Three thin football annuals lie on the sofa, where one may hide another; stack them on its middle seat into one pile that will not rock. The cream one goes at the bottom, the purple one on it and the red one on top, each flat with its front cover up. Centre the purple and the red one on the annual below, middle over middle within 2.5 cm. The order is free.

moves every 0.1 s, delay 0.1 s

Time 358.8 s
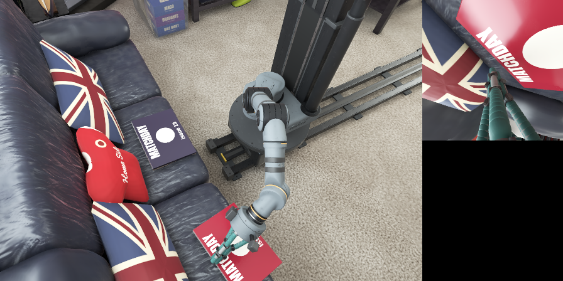C557 R512741295441563449551577538002e555670386

B450500500
R500500501 B444500500
B441500500
B441500500
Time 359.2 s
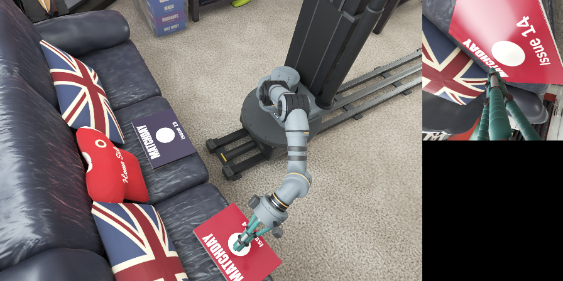C557 R530740305441563449551578538002e570670394

B444500501
B451500501
B462500500
B475500500
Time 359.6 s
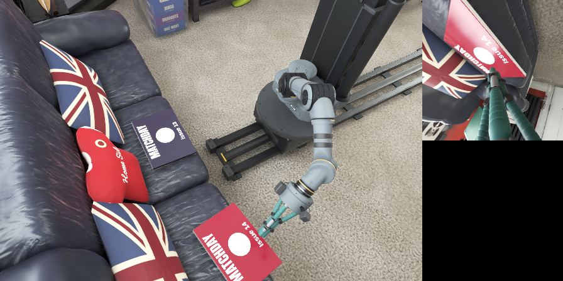C557 R553740317441563449550578538002e595669408

B488500500
hold
hold
hold
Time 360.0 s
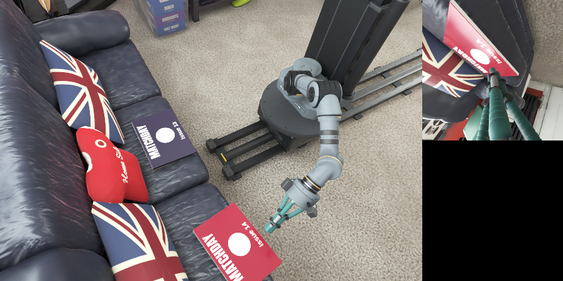C557 R556740318441563449551578538002e598669409

hold
hold
R500502501499500502540
R500504503497500504500
R500507505495501507500
